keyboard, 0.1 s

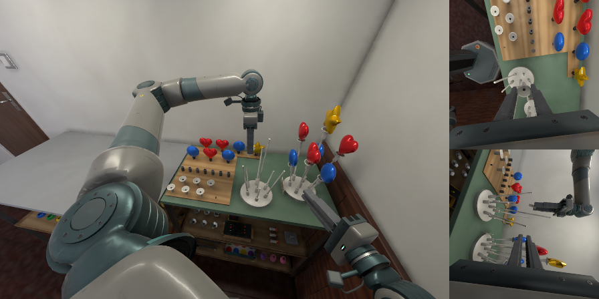R 263 408 283, -21 12 97, -2 -99 12, 9. L 109 387 503, 8 99 -8, 17 7 98, 37. Base. Head 46 38. Camera 647, 0 62 79, 100 0 0

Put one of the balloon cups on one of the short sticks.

L> d21 f2 j1 x1
